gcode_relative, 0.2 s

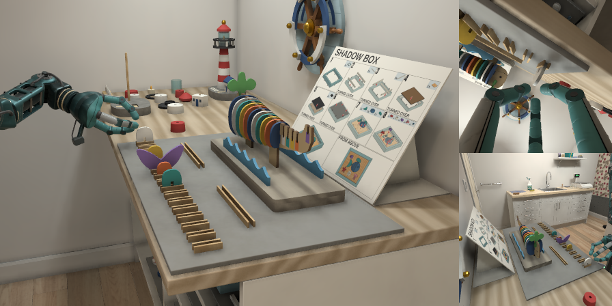R 157 508 73, 63 66 -41, -72 69 0, 20, tips 0 -19 153, 16 9 152, -16 9 152. Base. Camera 970 -478 406, -44 84 -32, 89 47 0

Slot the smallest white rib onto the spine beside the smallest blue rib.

G91 G1 X2.4 Y2.0 Z-10.6 A0.0 B0.0 C0.0 S16.9
M100 (thumb) 0.0 2.6 -1.0
M100 (index) -2.2 -1.4 -1.1
M100 (middle) 2.9 -1.4 -1.1
